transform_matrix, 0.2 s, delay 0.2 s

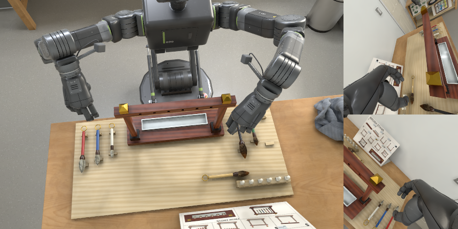R 521 -332 324, -1 0 -100, 99 17 -1, 40, tips 15 19 124, 24 75 125, 6 74 125, -10 40 66, -21 39 59. L 621 134 308, 2 10 -99, -55 83 7, 40, tips 15 -19 124, 23 -74 126, 7 -74 125, -10 -40 66, -21 -40 59. Base. Camera 919 -103 1090, -41 3 -91, 11 99 -2
right matrix: -0.172 0.985 -0.006 0.521 0.985 0.172 0.000 -0.332 0.001 -0.006 -1.000 0.324; gripper: 0.040; thumb: 0.015 0.019 0.124; index: 0.024 0.075 0.125; middle: 0.006 0.074 0.125; ring: -0.010 0.040 0.066; little: -0.021 0.039 0.059
left matrix: -0.832 -0.554 0.024 0.621 -0.549 0.830 0.099 0.134 -0.075 0.069 -0.995 0.308; gripper: 0.040; thumb: 0.015 -0.019 0.124; index: 0.023 -0.074 0.126; middle: 0.007 -0.074 0.125; ring: -0.010 -0.040 0.066; little: -0.021 -0.040 0.059
base: 0.000 0.000 0.000

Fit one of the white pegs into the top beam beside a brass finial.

right matrix: -0.172 0.985 -0.005 0.521 0.985 0.172 -0.001 -0.332 0.000 -0.005 -1.000 0.324; index: 0.024 0.074 0.125
left matrix: -0.513 -0.856 0.059 0.694 -0.851 0.516 0.093 0.161 -0.111 -0.002 -0.994 0.225; thumb: 0.015 -0.018 0.124; ring: -0.010 -0.040 0.065; little: -0.022 -0.040 0.059
